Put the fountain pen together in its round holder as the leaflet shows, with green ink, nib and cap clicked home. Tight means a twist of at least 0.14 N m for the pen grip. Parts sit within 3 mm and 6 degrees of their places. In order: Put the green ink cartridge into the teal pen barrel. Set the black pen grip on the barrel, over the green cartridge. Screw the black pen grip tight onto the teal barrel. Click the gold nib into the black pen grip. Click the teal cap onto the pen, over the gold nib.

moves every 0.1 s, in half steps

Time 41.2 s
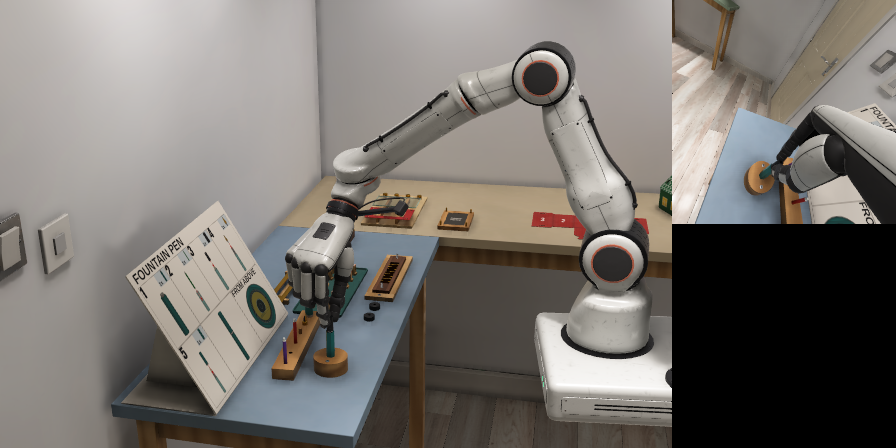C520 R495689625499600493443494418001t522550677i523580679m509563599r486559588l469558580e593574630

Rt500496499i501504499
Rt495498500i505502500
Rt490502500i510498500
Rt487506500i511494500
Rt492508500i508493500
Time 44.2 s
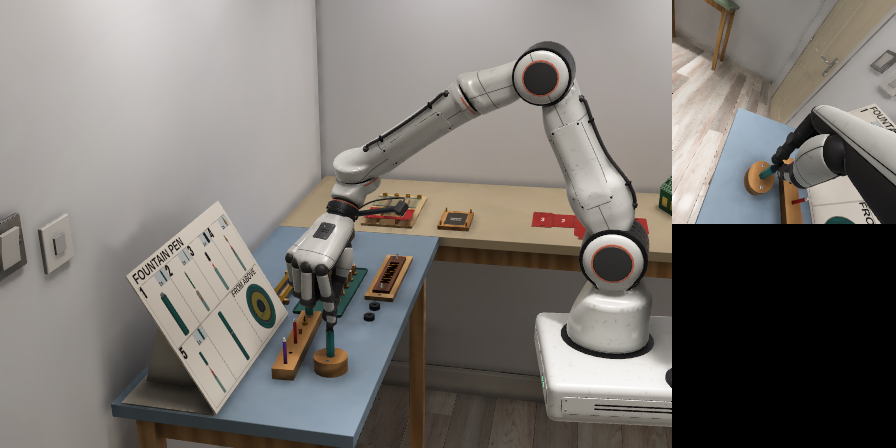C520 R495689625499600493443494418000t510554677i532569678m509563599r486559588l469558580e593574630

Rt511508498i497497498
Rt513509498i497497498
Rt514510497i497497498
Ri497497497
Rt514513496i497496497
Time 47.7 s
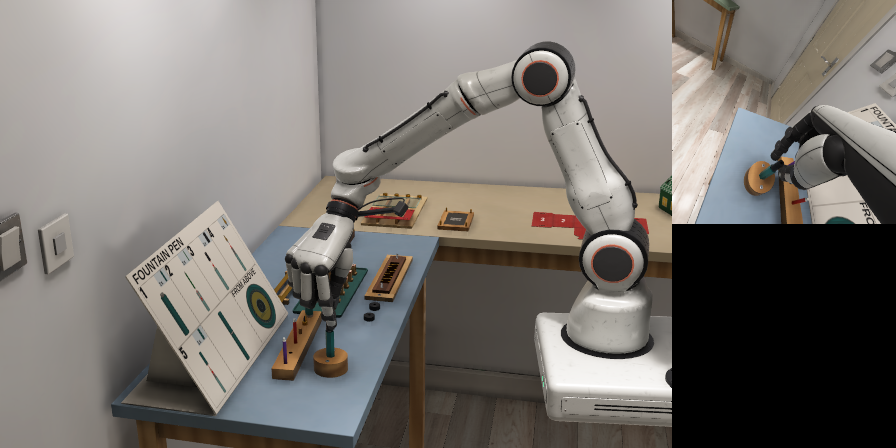C520 R495689625499600493443494418000t509555676i536574678m509563599r486559588l469558580e593574630

Rt509510498i495490497
Rt510506500i496493499
Ri496494498
Rt509505499i496493497
Rt509507498
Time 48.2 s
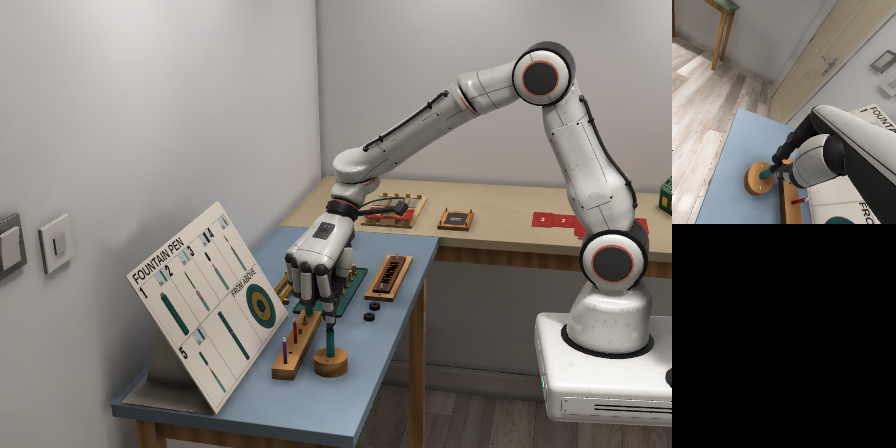C520 R495689625499600493443494418000t511552677i531571678m509563599r486559588l469558580e593574630

Rt511509497i496495497
Rt512511496i496496497
Rt513512496i496496497
Rt514513496i498496497
Rt513515496i498496497
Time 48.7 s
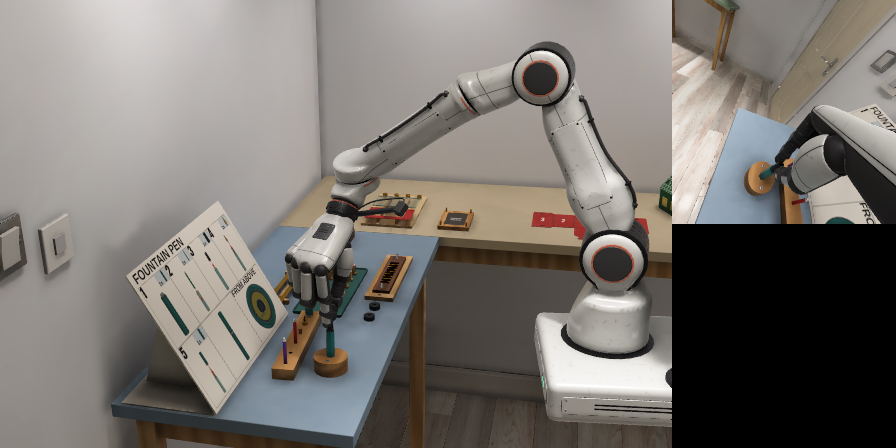C520 R495689625499600493443494418000t517549677i525576679m509563599r486559588l469558580e593574630

Rt508503500i498504500
Rt503499500i499504500
Rt502496500i500505500
Rt499497499i502503499
Rt493500500i506501500
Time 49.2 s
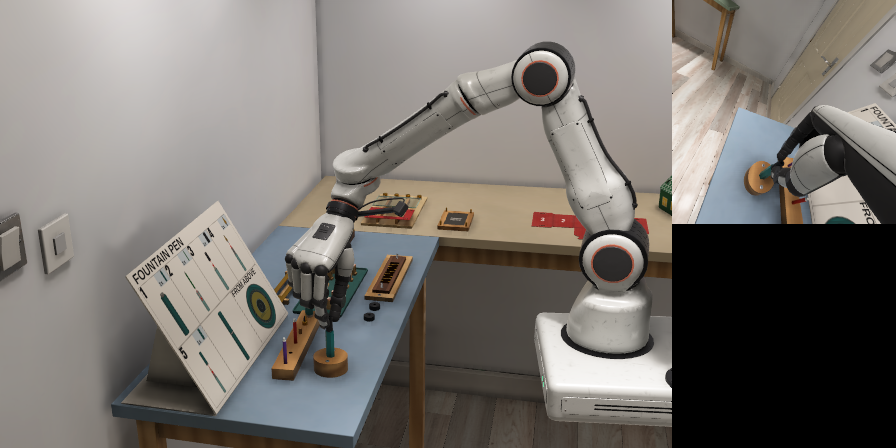C520 R495689625499600493443494418004t521547676i524582678m509563599r486559588l469558580e593574630

Rt488504500i510497500
Rt488507500i511494500
Rt494507500i506493500
Rt502508499i500492499
Rt508510499i496490498
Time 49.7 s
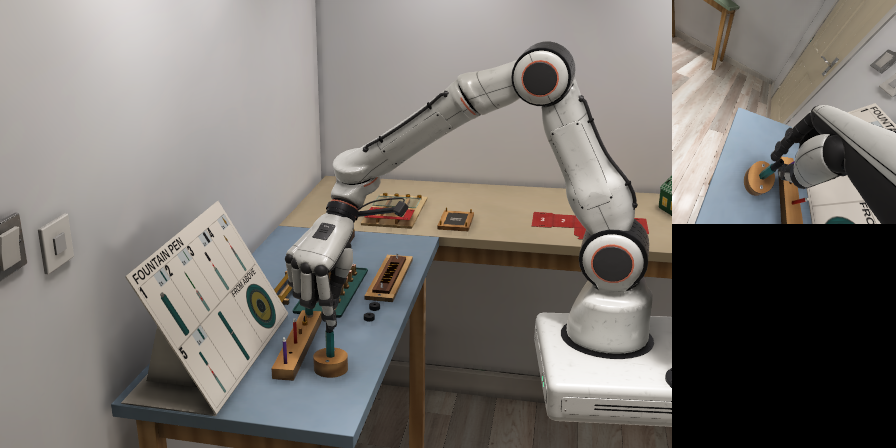C520 R495689625499600493443494418000t510556676i535573678m509563599r486559588l469558580e593574630

Rt509510498i495490497
Rt509505499i496493497
Ri496493497
Rt510506498i496493497
Rt510507498i496493497
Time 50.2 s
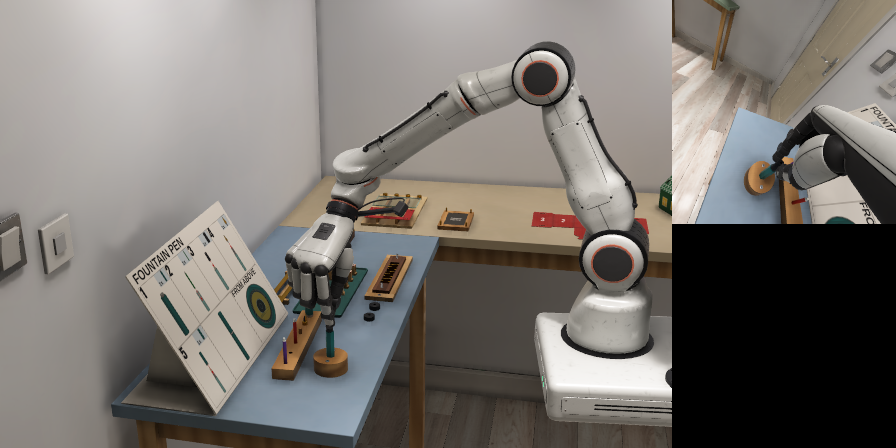C520 R495689625499600493443494418000t513553677i530575679m509563599r486559588l469558580e593574630

Rt510508497i496493496
Rt510509497i496492496
Rt510510496i497491496
Rt510511497i498490497
hold
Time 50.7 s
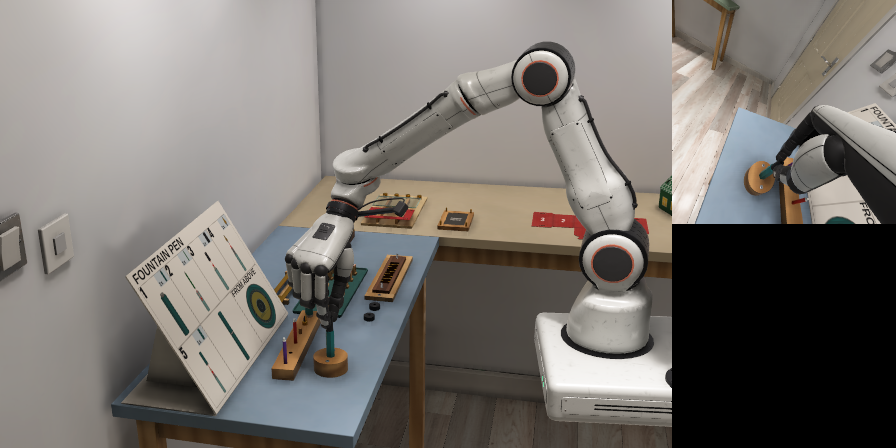C520 R495689625499600493443494418000t520551677i523578679m509563599r486559588l469558580e593574630

Rt504499500i499501500
Rt502496499i500504499
R503500500t499496499
Rt495499500i505502500
Rt489503500i509499500
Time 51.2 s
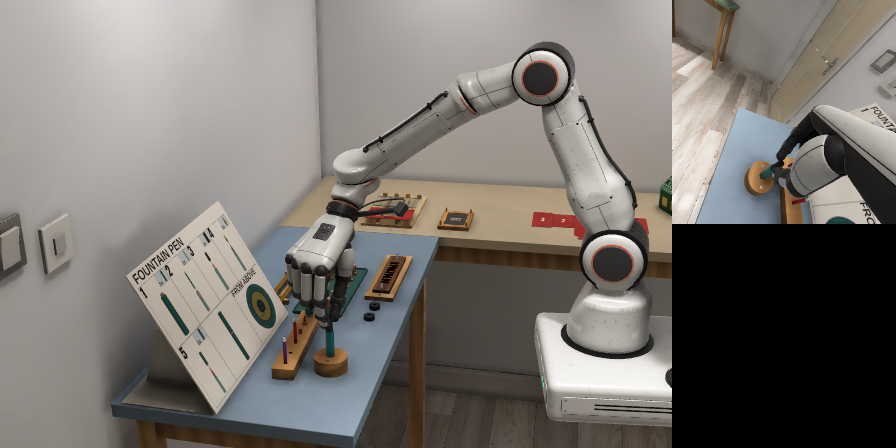C520 R495690625499600493443494418004t519547676i527582678m509563599r486559588l469558580e593574630

Rt488507500i511495500
Rt492508500i508493500
Rt498507500i502493500
Rt505508499i496491498
Rt509509499i495489497
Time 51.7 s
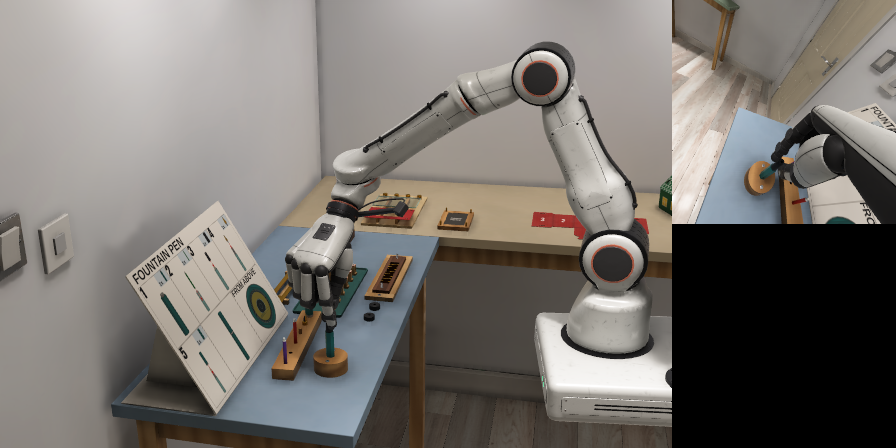C520 R495690625499600493443494418000t510557676i534573678m509563599r486559588l469558580e593574630

Rt510506499i496493498
hold
Rt510506498i497494497
Ri496493497
Rt510508497i496493496
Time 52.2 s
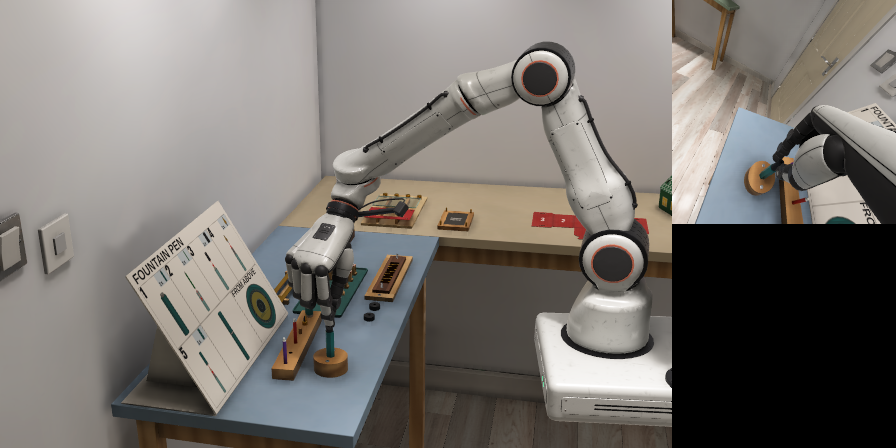C520 R495690625499600493443494418000t513553677i530575679m509563599r486559588l469558580e593574630

Rt511508497i496492496
Rt511510497i496491496
hold
Rt509512497
Rt505500500i498501500
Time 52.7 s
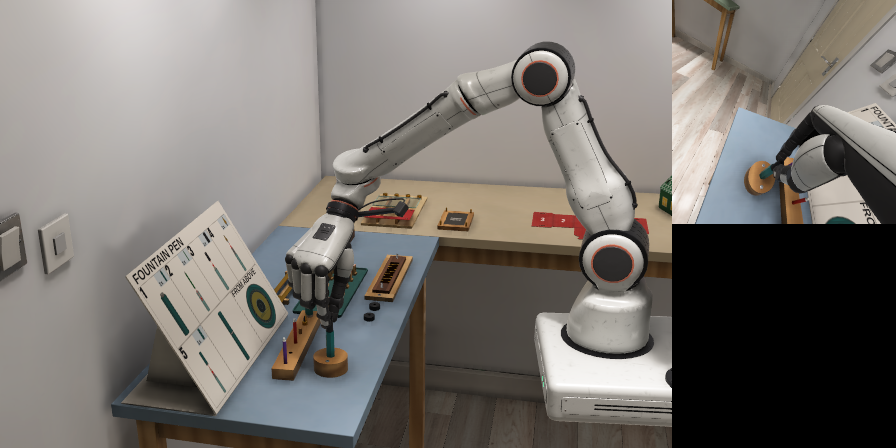C520 R495690625499600493443494418000t519551677i524578679m509563599r486559588l469558580e593574630

Rt504497500i499503500
Rt503496499i500504499
Rt498498499i503503499
Rt492501500i507500500
Rt488505500i511496501
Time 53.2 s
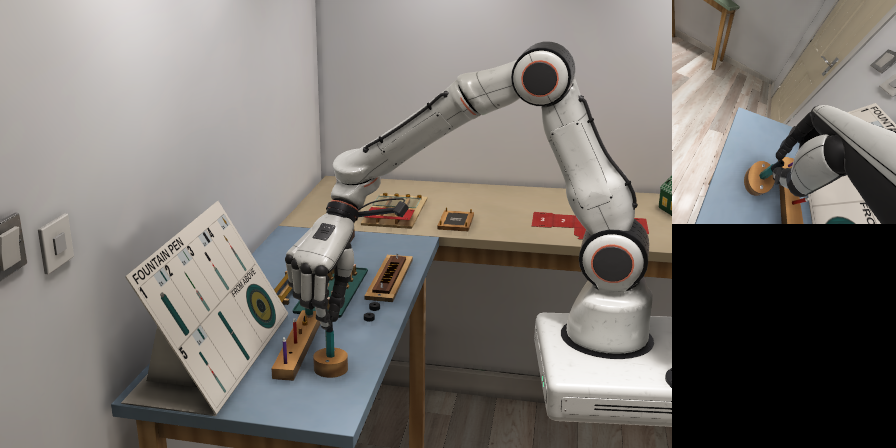C520 R495690625499600493443494418003t516548676i529581678m509563599r486559588l469558580e593574630

Rt489507500i510493500
Rt495507499i504493499
Rt503508499i498492498
Rt508510499i495490498
Rt509509499i495490498
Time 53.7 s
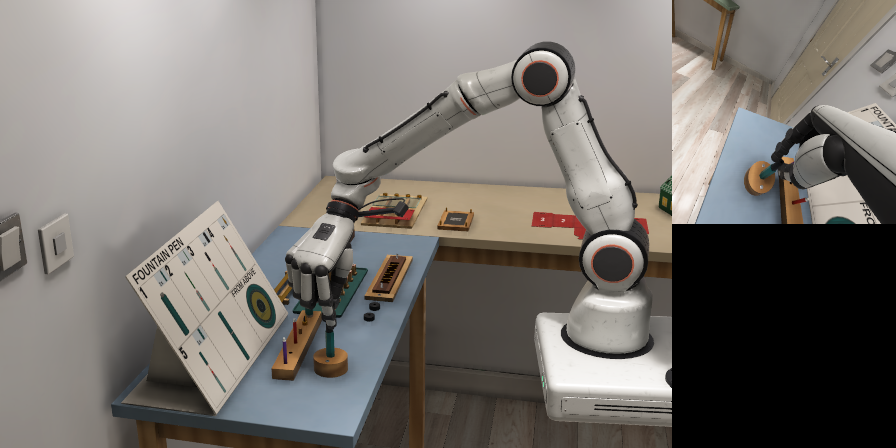C520 R495690625499600493443494418000t510556676i533573679m509563599r486559588l469558580e593574630

Rt510506500i497493498
Rt510506499i497494497
Rt511507498i497494497
Ri496495497
Rt513510497i496496497
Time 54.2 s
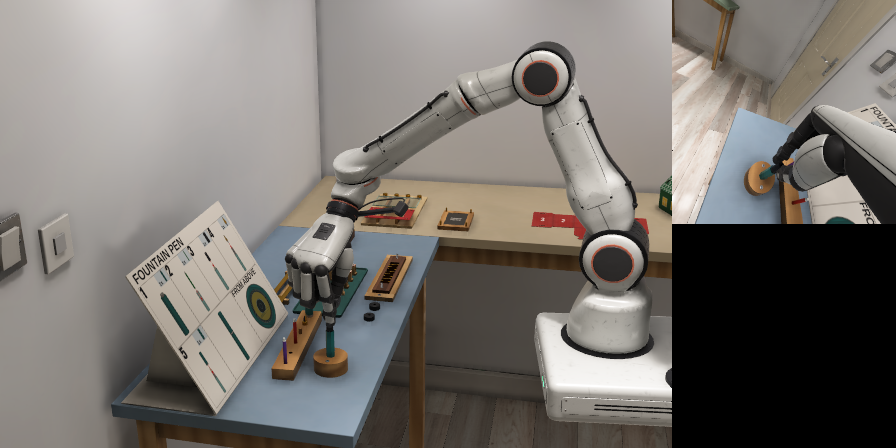C520 R495689625499600493443494418000t510551677i529571678m509563599r486559588l469558580e593574630

Rt514511496i497496497
Rt515512496i497496497
Rt515514496i498496497
hold
Rt507500500i498506500
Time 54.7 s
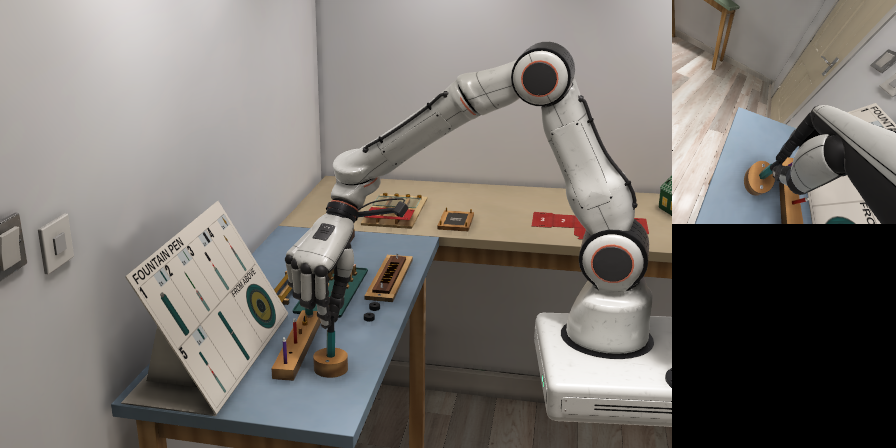C520 R495690625499600493443494418000t520550676i523577679m509563599r486559588l469558580e593574630

Rt502496500i499506500
Rt500496500i501505500
Rt495499500i506502500
Rt489503500i510498500
Rt488507500i511494500
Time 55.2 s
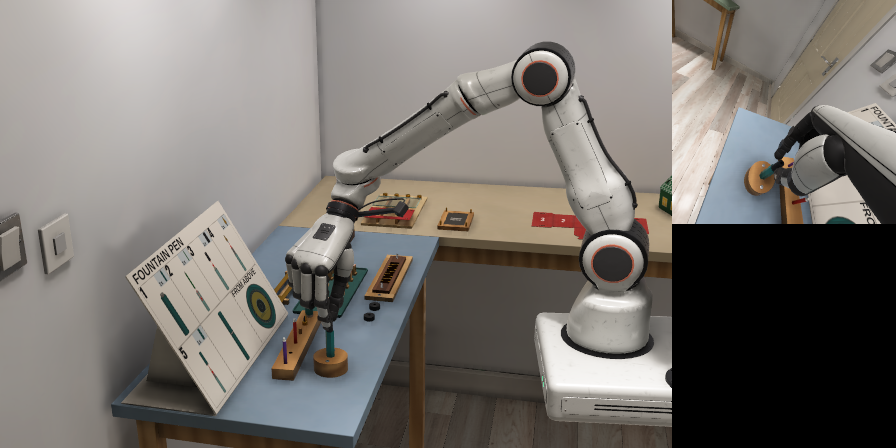C520 R495690625499600493443494418002t513549677i532581679m509563599r486559588l469558580e593574630

Rt493508500i507493500
Rt500508499i501492499
Rt507509499i496490498
Rt509509499i494489497
Rt509505500i495493498
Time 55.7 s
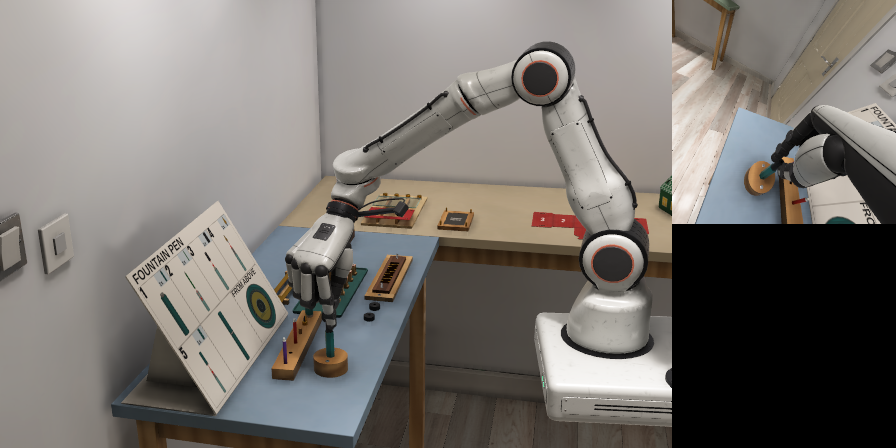C520 R495690625499600493443494418000t511556677i533573679m509563599r486559588l469558580e593574630

R502498501t510505499
Ri497494497
Rt510508497i497493496
Rt510509497i497492496
Rt510509497i496491496
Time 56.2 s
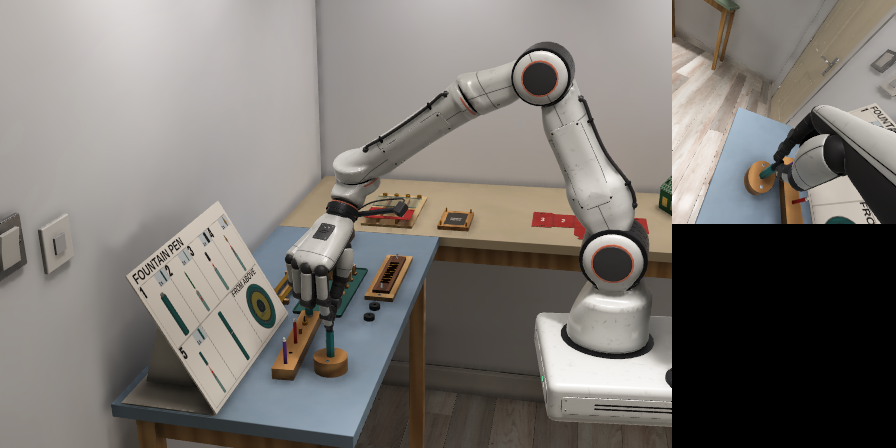C520 R495690625499600493443494418000t515553677i529576679m509563599r486559588l469558580e593574630

Rt510510496i496490496
Ri497490496
Rt510511496
Rt506499500i498502500
Rt506496500i499505500
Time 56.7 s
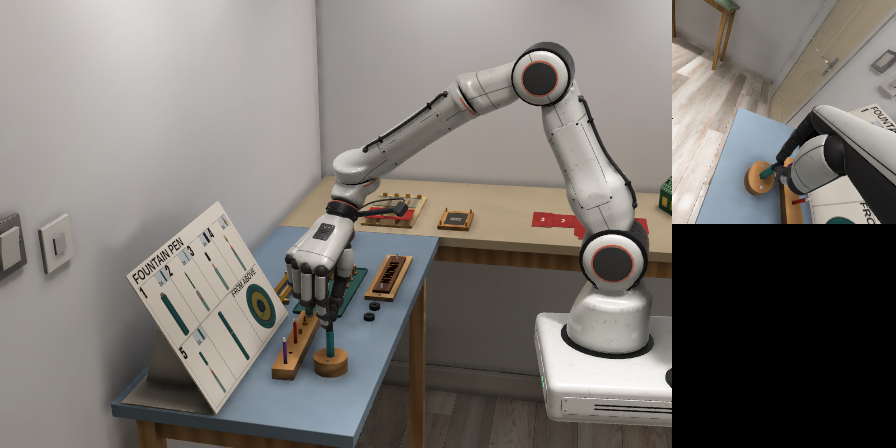C520 R495690625499600493443494418001t519549676i523579679m509563599r486559588l469558580e593574630

Ri500505500
Rt498498500i504503500
Rt491502500i508499500
Rt488505500i511495500
Rt489507500i509493500
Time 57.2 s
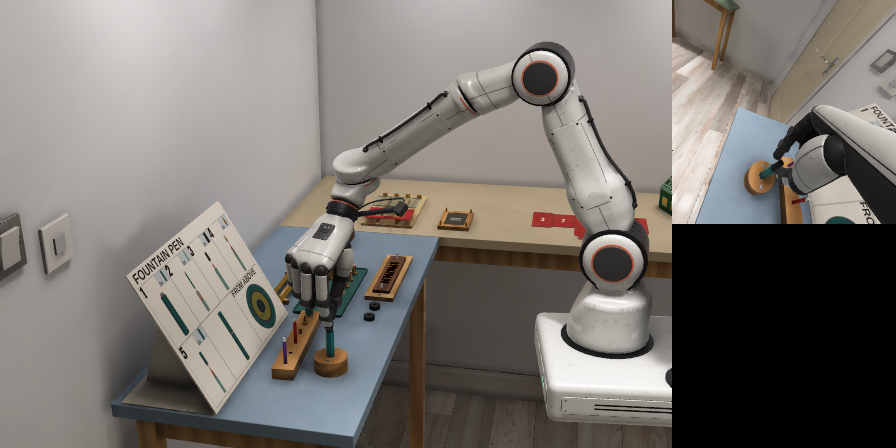C520 R495690625499600493443494418000t511550676i534579679m509563599r486559588l469558580e593574630

Rt497508500i504493499
Rt504509499i497491498
Rt509510498i494490497
Rt510506499i495493498
Ri497494498
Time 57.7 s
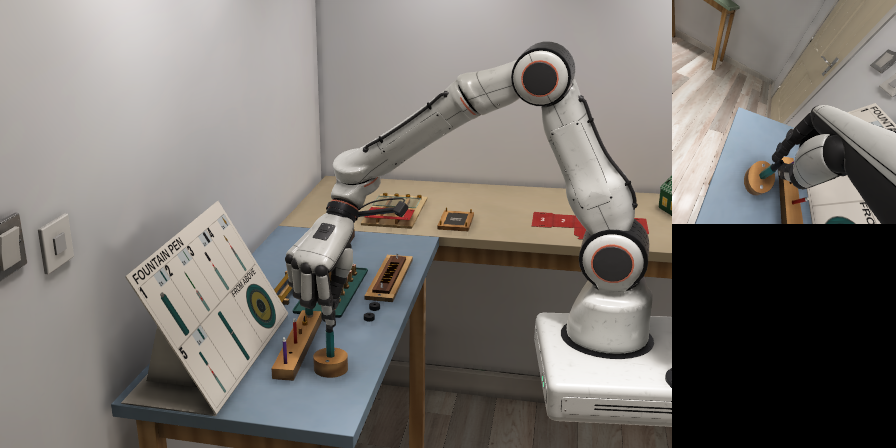C520 R495690625499600493443494418000t510556676i532574679m509563599r486559588l469558580e593574630

Rt510506499
Rt511506498i497493497
Rt512507498i496493497
Ri495493496
Rt513508497i496492496
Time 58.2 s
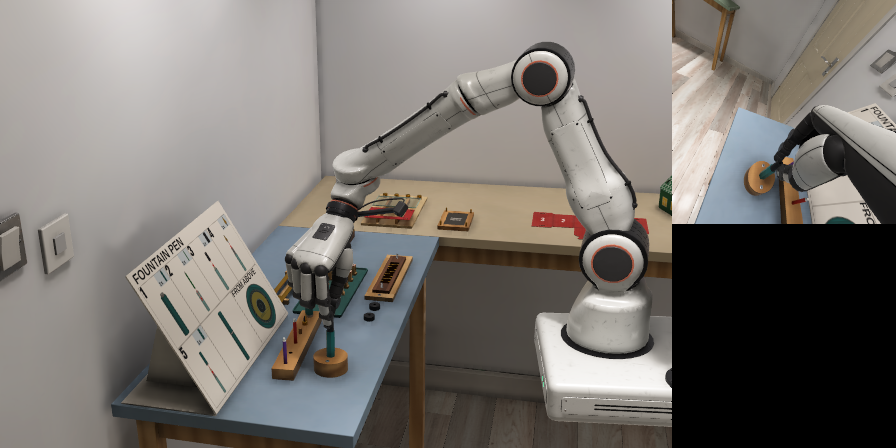C520 R495690625499600493443494418000t513554676i527576678m509563599r486559588l469558580e593574630

Rt513509497i497491496
Ri498491497
Rt507508498
Rt505503499i500497499
Rt505495500i500505500
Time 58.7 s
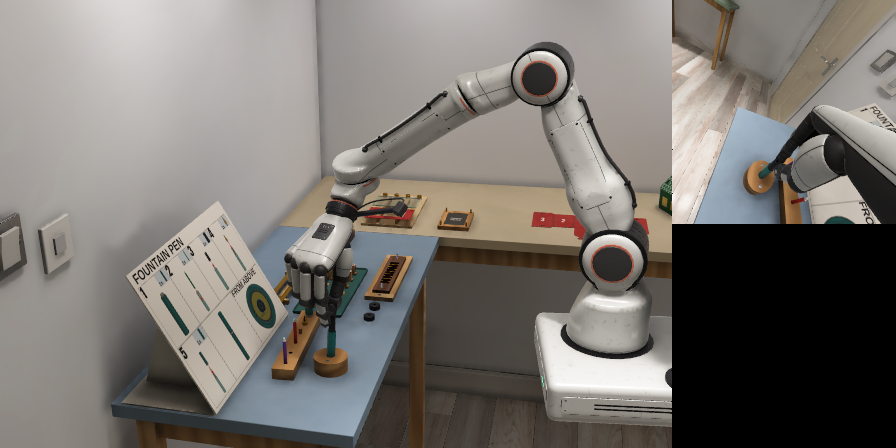C520 R495690625499600493443494418000t518554675i523575678m509563599r486559588l469558580e593574630

Rt504492501i499508501
hold
Ri500503500
Ri501501500
Rt499500500
Rt500501500i499500500
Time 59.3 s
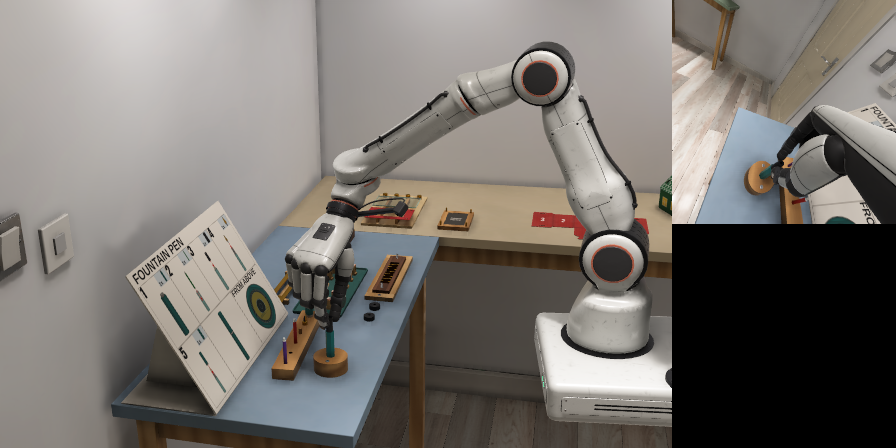C520 R495690625499600493443494418005t521547676i524583679m509563599r486559588l469558580e593574630

Ri499502499m500500503r500499503l500499502
Rt500501500m499500503r500497505
Ri499503500m499500503r500498505l500500502
R503498500500496503500t500494500i499508500m500500503l500500502
R504498498505492507500t500489500i499512500
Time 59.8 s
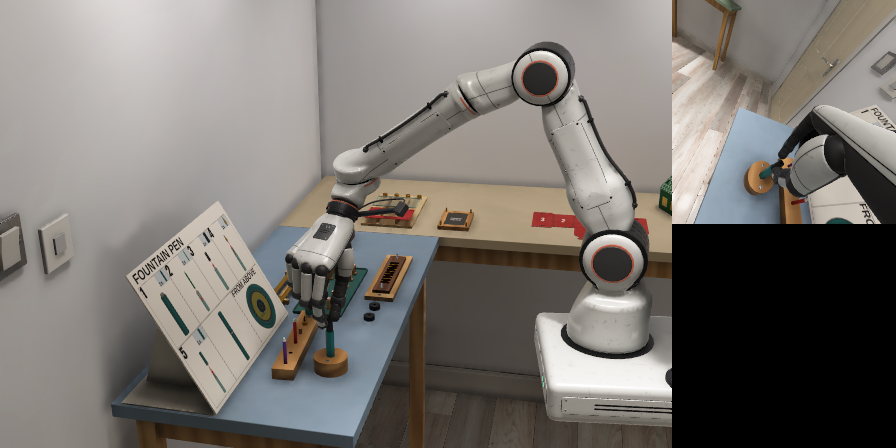C520 R495690625498600494444494417010t521544676i522588678m509563604r486557594l469557583e593574630

R505500497508486512500m500499502l501499501
R505500497512480517500l501499501
R507500498512476520500m500499501
R508500499512476520500l501499501
R508500499509476520500
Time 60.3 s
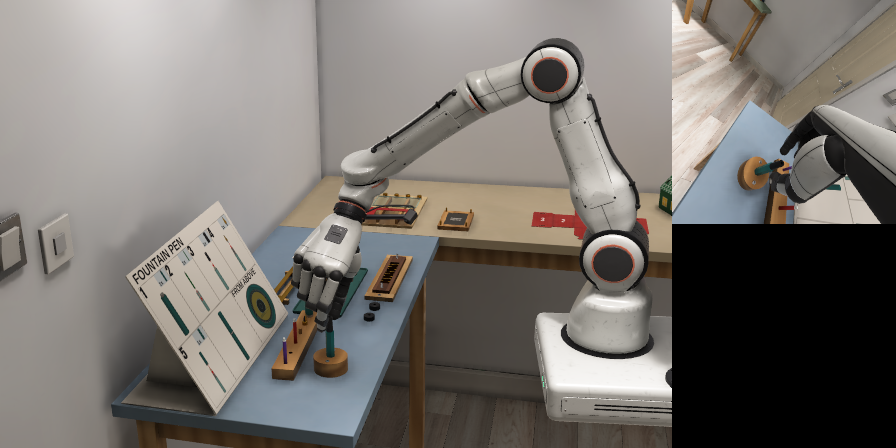C520 R496690625482598502463495407021t521537676i522596678m509562606r486557594l470556584e597572628

R508502499509474520500
R507502501509476520500
R507502501506476521500
R509502502506476521500
R509502502503476521500
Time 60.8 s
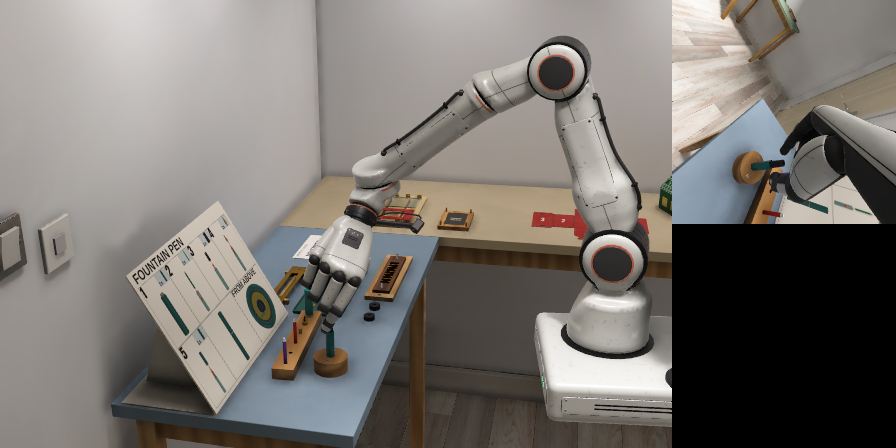C520 R496691625462592502486497401021t521537676i522596678m509562606r486557594l470555584e599571628

R509502502503476521500
R507504504503476521500
R506504505501474521500
R506504505501474521500
R506504505501476521500
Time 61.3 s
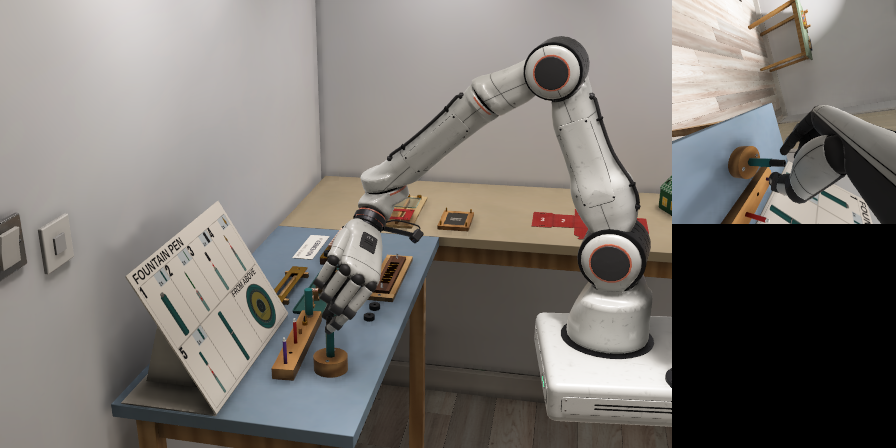C520 R497691625444582492511498401021t521537676i522596678m509562606r486557594l470555584e599572630

R506504505499476520500
R506506505496474520500
R505506507496474520500
R505506507496474520500
R505506507495476519500
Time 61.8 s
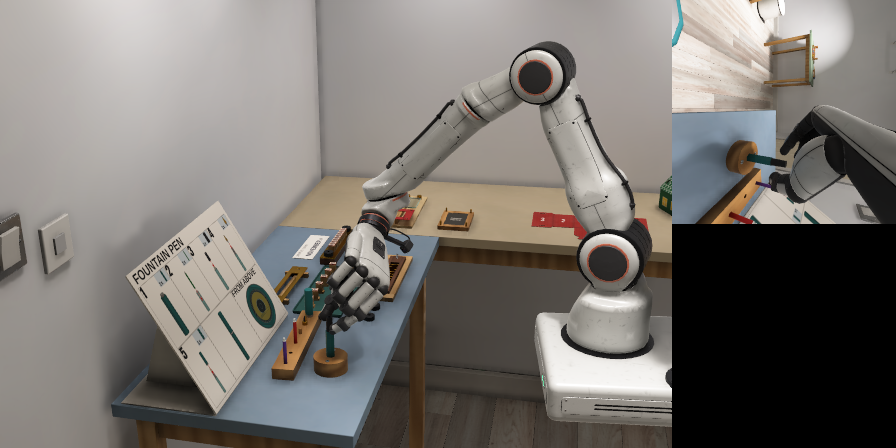C520 R498692625433570474535499406021t521537676i522596678m509562606r486557594l470555584e594575635

R503506505492476519500
R502506507492476519500
R502506507492474519500
R502506507490474518500
R501506506491478514500
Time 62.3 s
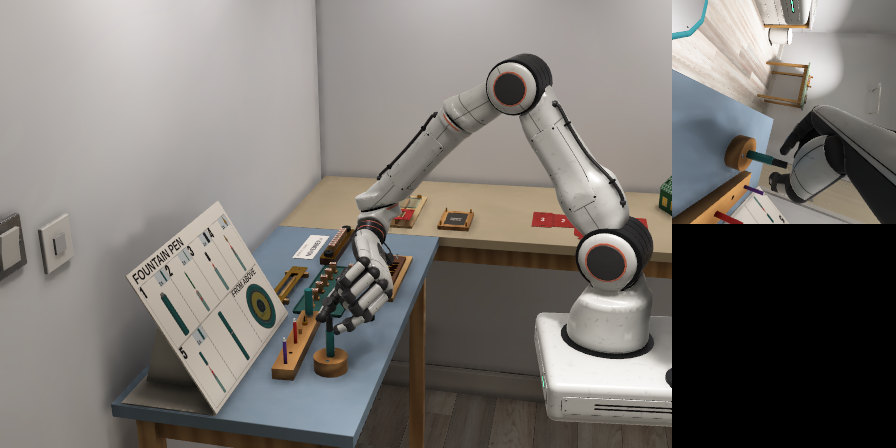C520 R498693626431554453556499417021t521537676i522596678m509562606r486557594l470555584e585581643

R500504503494484511500
R502502501496492507500
hold
hold
hold
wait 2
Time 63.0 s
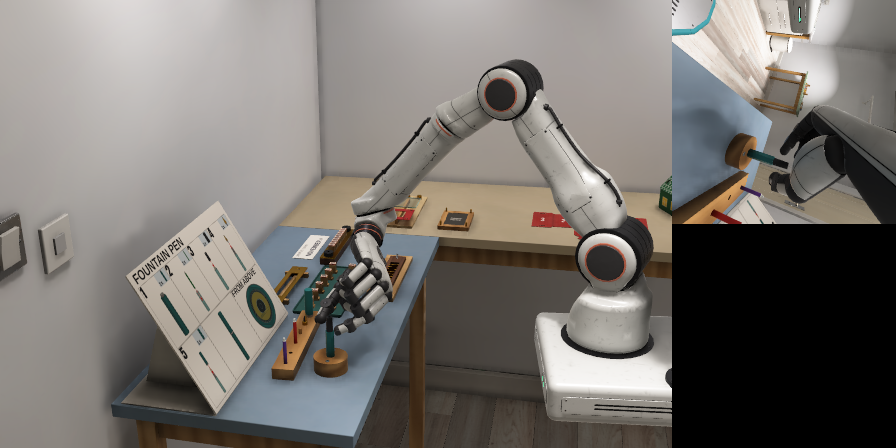C520 R497693626431550448560500420021t521537676i522596678m509562606r486557594l470555584e582584646

R501498498
hold
R501498498
R501498498
hold
Rt500503500i500498500
R501498498t500504500i500497500
Rt500504500
Rt500504500i500497500
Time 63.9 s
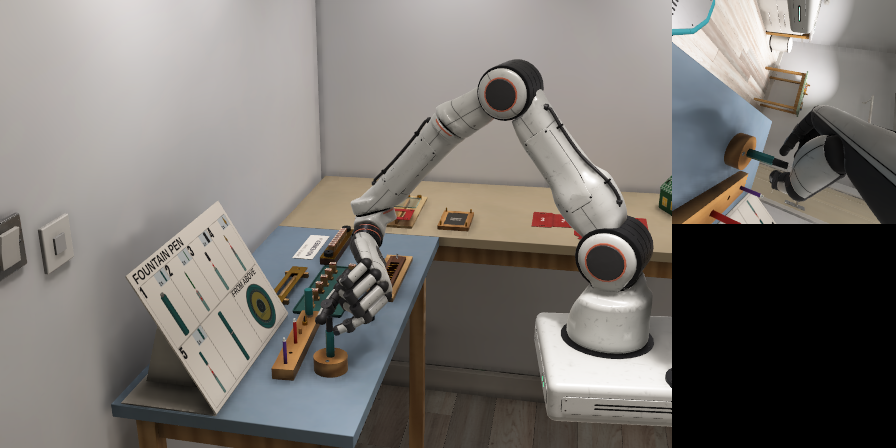C520 R497693626431550448560500420016t522540676i522594678m509562605r486557594l470555584e582584646

Rt500503500i500497500
Rt500503500i500497500
Rt500503500i500497500
Rt500503500i500497500
Rt500503500i500496500
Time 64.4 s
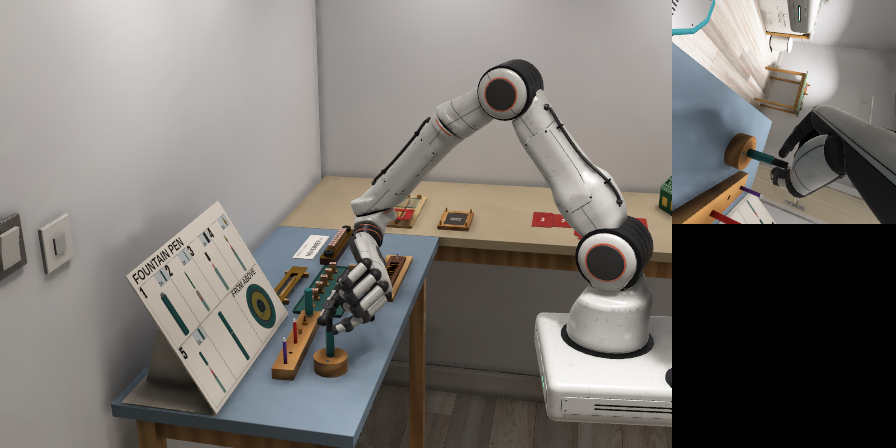C520 R497693626431550448560500420008t522546676i522589678m509562605r486557594l470555584e582584646

Rt500503500i500496500
Rt500503500i500496500
Rt499503500i500496500
Rt499503500i500496500
Rt499503500i500496500
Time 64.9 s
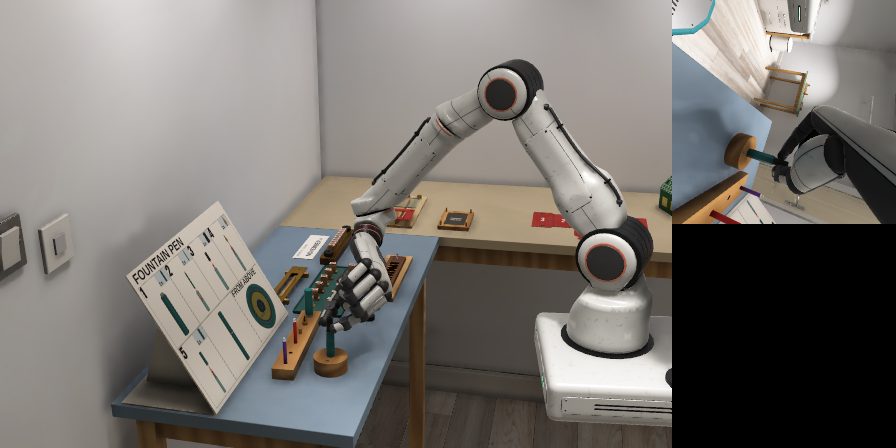C520 R497693626431550448560500420001t521550676i522583678m509562605r486557594l470555584e582584646

Rt500504500i500496500
Rt500502499i500497499
Rt502518494i503482493m500500497r500501497l500500498
Rt504533486i506467485m500499495r500500496l500500496
Rt505541481i508461480r500500496l501500496
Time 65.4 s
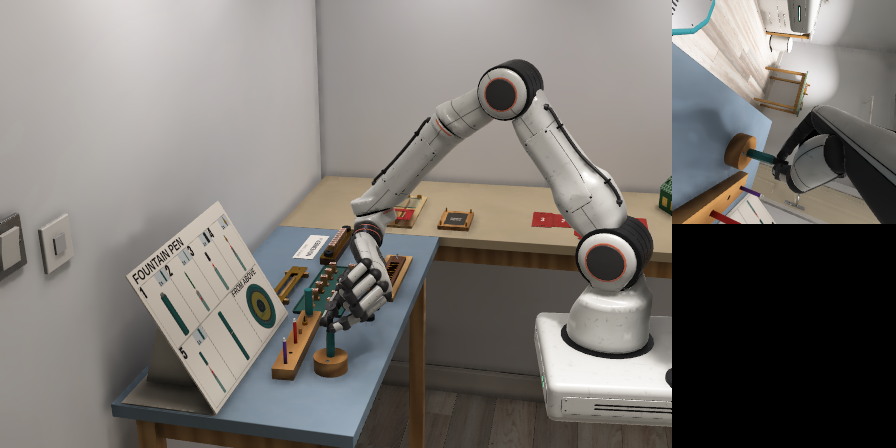C520 R497693626431550448560500420000t522553676i524580678m509562601r486557591l470556581e582584646

R501498498500502500500m500500495r500500496l501501496
R503498497500508500500i507460479m500500495r500500496l501501496
R503496497500514500500m500500496r500501496
R505496497500522500500t505540481m500500496r500501496l500501497
R507498495500528500500m500500496r499501496l500501497
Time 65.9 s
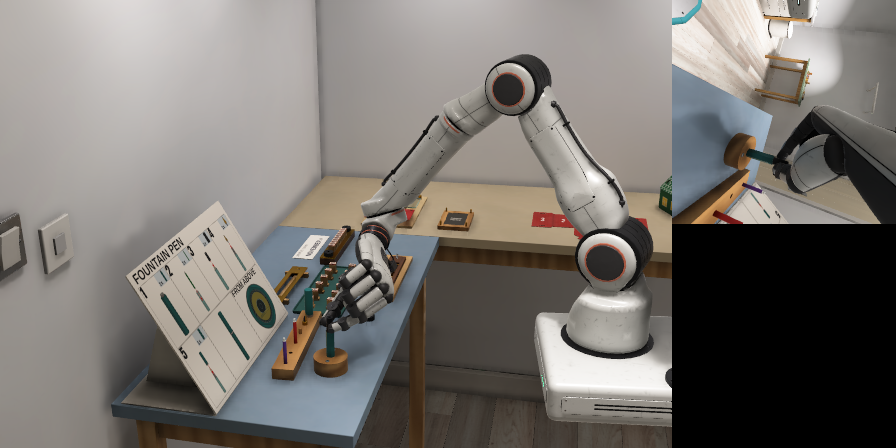C520 R497693625425551457549499413000t521553676i524579677m509562595r487557584l470557576e585582644

R505496494502530501500m500500496r499501496l500501497
R505496494502530501500t506541481i507461480m500501496l500501497
R505496494500530500500r500502498l500501498
R504496493499530502500m500502498l500501499
R502498494500522503500
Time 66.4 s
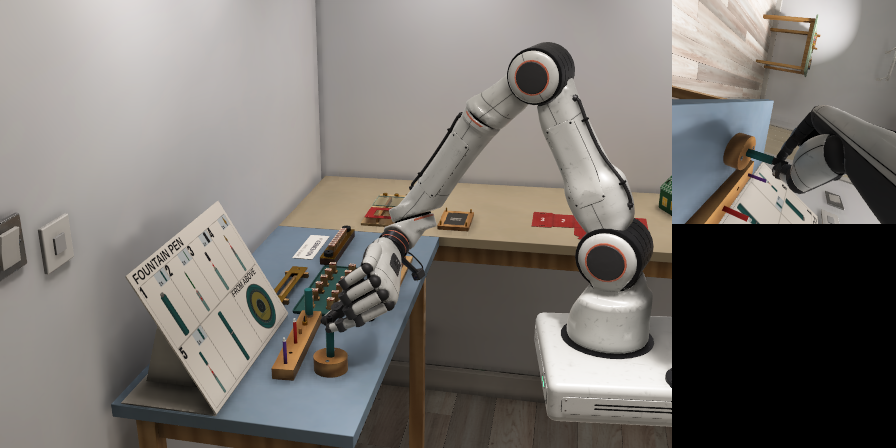C520 R497693625416550479524499403000t521552676i524578677m509564590r486559580l469559572e594575638

R503498497502514501500i507462480r499502499
R503496500500508500500
hold
R503498500
hold
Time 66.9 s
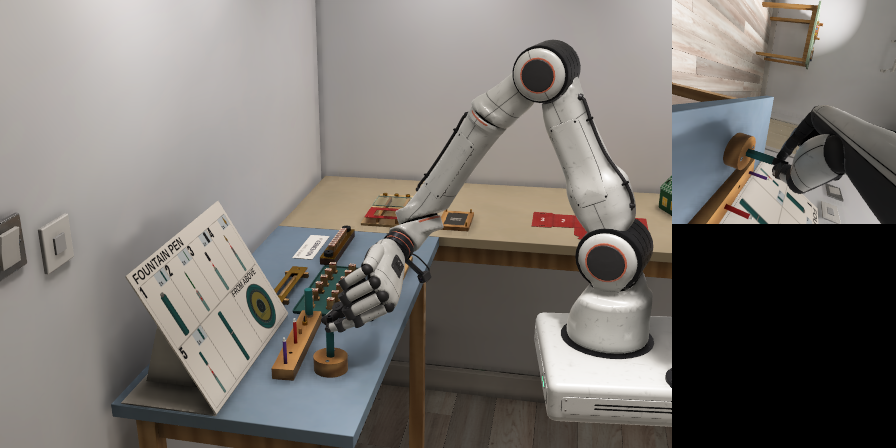C520 R497693625415550483519499402000t521552676i523579677m509564589r485561580l469559572e596574636

hold
hold
hold
R501498498500504500500
R501498496500514500500
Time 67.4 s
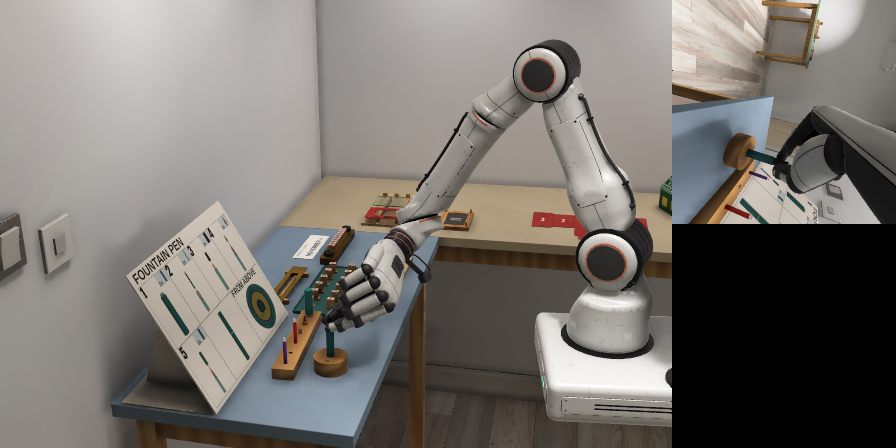C520 R497693625415550484518499402000t521552676i523578677m509564589r485561580l469559572e596574636

R502496494502522501500
R501496496502522501500
R503498497500516500500
Rt508543479i507463481
hold
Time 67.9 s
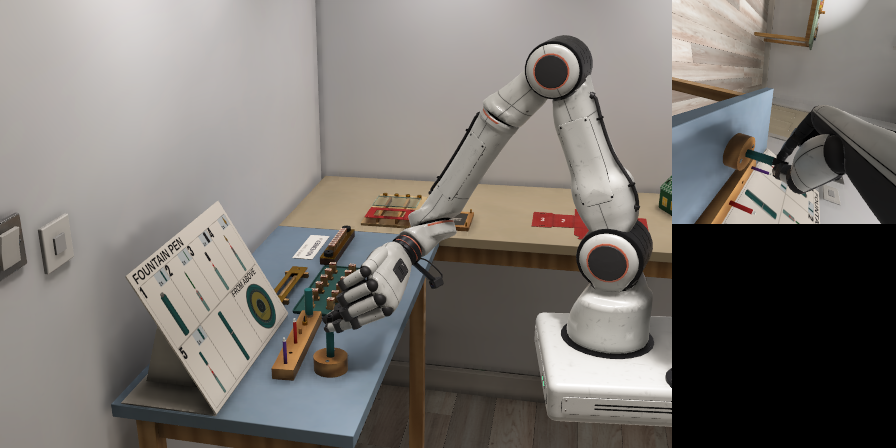C520 R498693624414550496504499400000t521552676i523578677m509564589r485561580l469559572e600572632

hold
hold
hold
R502498501
hold
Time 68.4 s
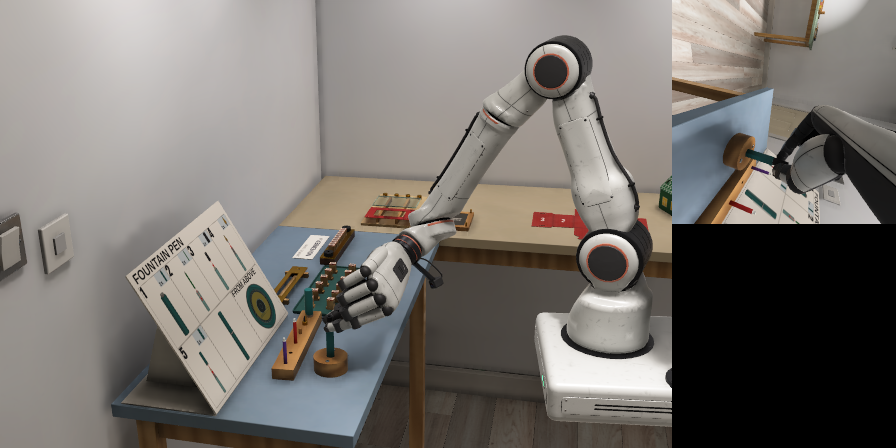C520 R498693624414550495505499400000t521552676i523578677m509564589r485561580l469559572e600572632

hold
R502498501502502501500
hold
hold
R501498498500506500500
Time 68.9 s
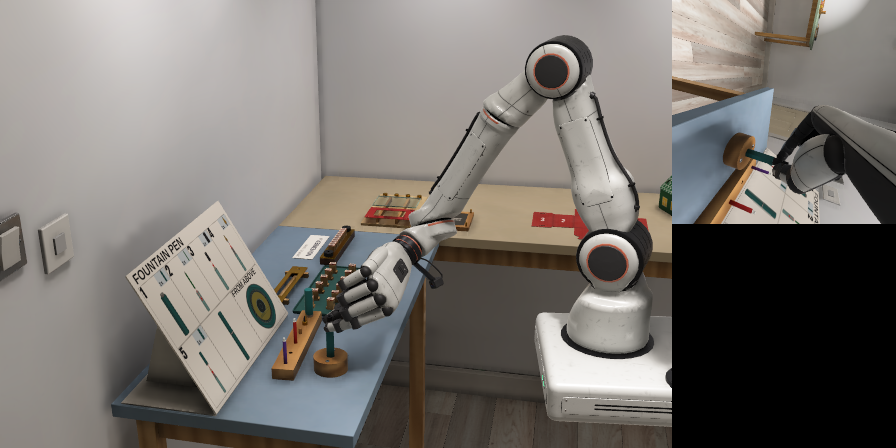C520 R497693624414550496504499400000t521552676i523578677m509564589r485561580l469559572e600572632

R500498497500516500500
R501498496500522500500
R501498496500522500500
R503498497502516501500
hold
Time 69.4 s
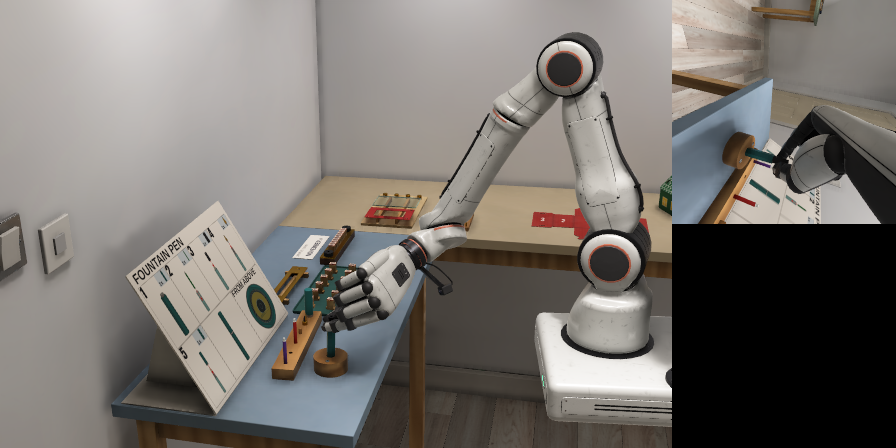C520 R497693624414550510489500401000t522554675i523578677m509564589r485561580l469559572e604570628

R506500499500502500500
R502498501500500500500
R504498498
hold
R511500496t506535483
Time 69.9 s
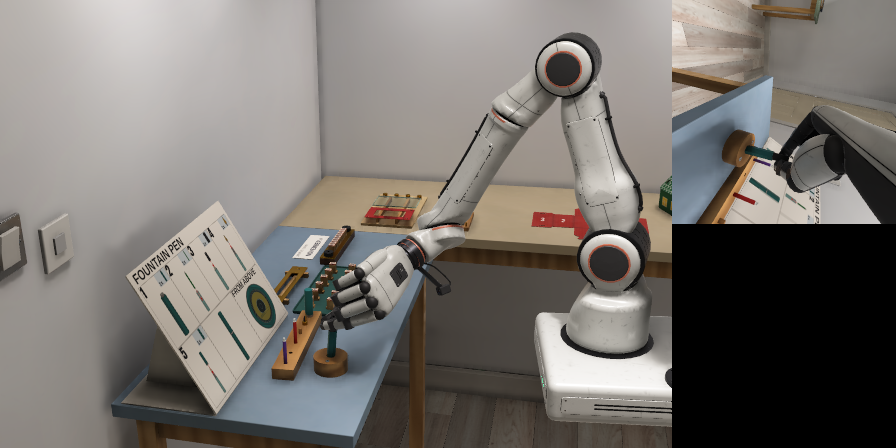C520 R496693625414550510488500401000t523560673i524574676m509564589r485561580l469559572e604570628

hold
hold
R503498500500500500500
hold
hold
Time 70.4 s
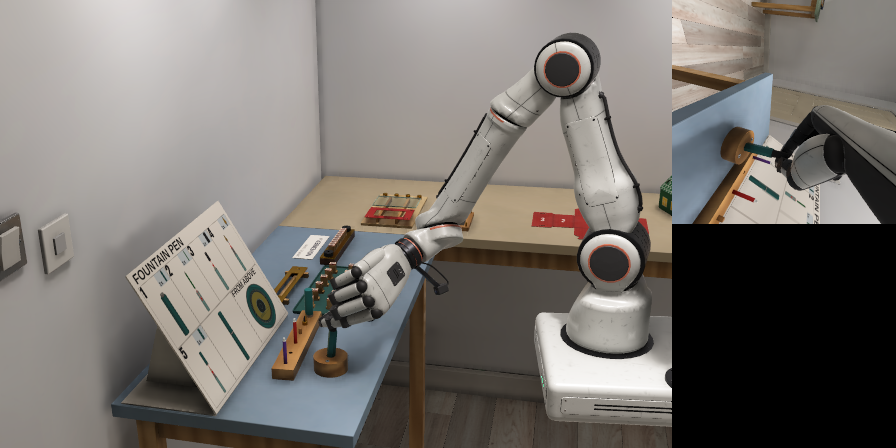C520 R494692625414549511487500401000t523565672i525569674m509564589r485561580l469559572e603570628

Rt505528486i506473485
hold
R517502496t503516493i503485493
R522502492t500501499i500499500
R525504492500498497500t500498499i500502500l499500500
R522504492t501499498i500501499
